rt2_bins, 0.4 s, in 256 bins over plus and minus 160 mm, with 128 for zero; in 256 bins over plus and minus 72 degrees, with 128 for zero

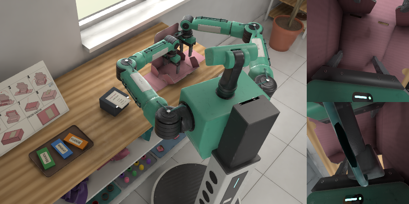R 663 -207 79, -9 -4 -99, 94 33 -10, 59. L 631 -94 16, 5 -14 -99, -93 -36 0, 94. Base. Camera -606 701 1293, 59 -33 -74, -43 -90 5

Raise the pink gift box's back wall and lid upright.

0 134 131 122 136 105 127 157 128 128 128 128 128 128 36 128 128 128
